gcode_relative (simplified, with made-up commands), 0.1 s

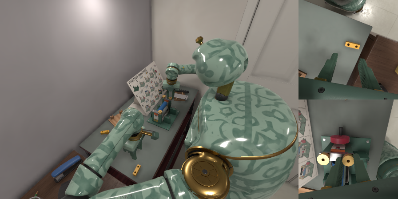R 386 -332 927, 0 -1 -100, -97 -25 0, 23. L 356 152 951, 0 0 -100, -8 100 0, 44. Base. Camera 125 425 1514, 40 -69 -61, -88 -48 -3

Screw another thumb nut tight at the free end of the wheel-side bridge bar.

T1 G91 G1 X0.0 Y0.0 Z0.0 A0.0 B0.0 C-0.5 S14.8
